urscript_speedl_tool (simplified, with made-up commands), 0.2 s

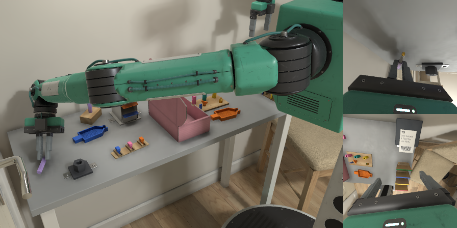R 369 402 1298, 0 100 0, 68 0 73, 110. L -399 635 760, 4 75 -66, 100 1 6, 13. Base. Camera 667, 0 53 85, 100 0 0

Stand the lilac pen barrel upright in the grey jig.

right: speedl(in_tool([0.000, 0.000, 0.000, 0.00, 0.00, 0.00]), a=5)
right: rq_move(0)
left: speedl(in_tool([-0.091, 0.012, -0.095, -0.09, 0.00, -0.41]), a=5)
left: rq_move(255)
set_base([0.000, 0.000, 0.00])
